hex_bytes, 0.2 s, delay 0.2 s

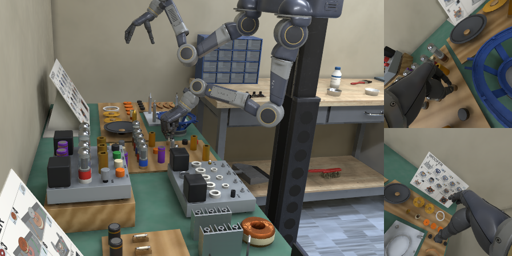R -232 221 1858, 0 100 0, -97 0 -25, 96, tips 15 -12 123, 21 106 124, 4 106 125, -13 107 122, -28 104 102. L -63 557 1501, 0 100 0, 97 0 25, 0, tips 15 -39 125, 16 -56 125, 6 -44 66, -10 -40 59, -21 -40 53. Base. Camera 595, 2 33 95, 100 -6 0

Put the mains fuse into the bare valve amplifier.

8008008008008008000008008008008008008008008008008008008008008008007108246B7800800800FE78008008008008008008008008007F47F77F8800800800800800800
